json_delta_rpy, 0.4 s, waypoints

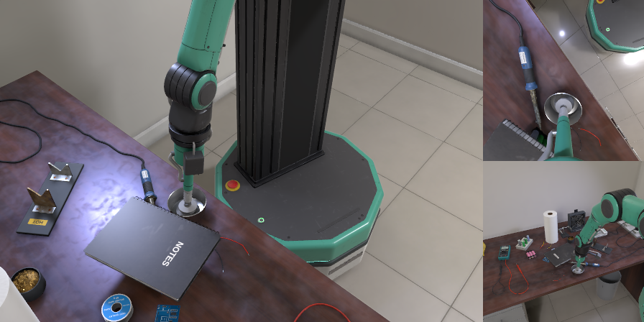R 250 -495 2, 7 -16 -99, 28 95 -13, 40. Camera 777 -700 706, -60 37 -71, 53 85 -1

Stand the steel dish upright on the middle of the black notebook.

{"arm": {"position": {"x": 0.6, "y": -0.6, "z": -2.6}, "rotation": {"roll": 0.3, "pitch": 0.3, "yaw": 0.1}, "grip": 0.00}}
